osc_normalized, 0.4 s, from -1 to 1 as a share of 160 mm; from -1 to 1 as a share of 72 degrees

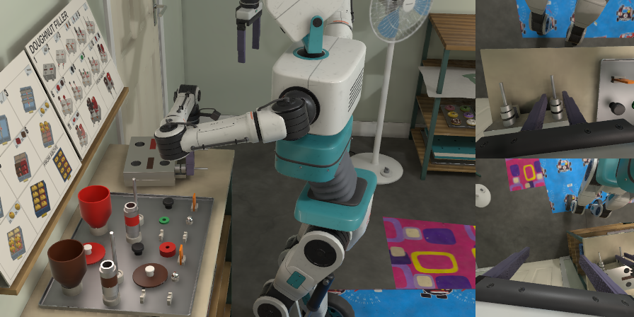R 382 -336 297, 0 0 -100, 0 100 0, 128. L 427 66 42, 1 1 -100, -41 91 1, 40. Base. Camera -351 1618 1128, 31 -79 -52, -93 -37 1

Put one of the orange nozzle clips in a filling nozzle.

[0.000, 0.000, 0.000, 0.000, 0.000, 0.000, -1.00, -0.162, 0.292, 0.279, -0.004, 0.004, -0.029, 0.29, 0.000, 0.000, 0.000]
